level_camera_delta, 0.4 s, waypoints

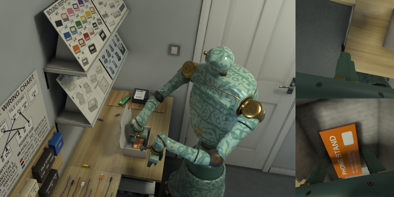R 3 1346 1272, 2 99 14, -99 -1 15, 69. L 67 1237 998, -25 97 3, 16 1 99, 0. Base. Camera 1375, 3 61 79, 100 -5 0

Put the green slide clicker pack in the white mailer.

R505445505499501500500 L500500500 B500500500
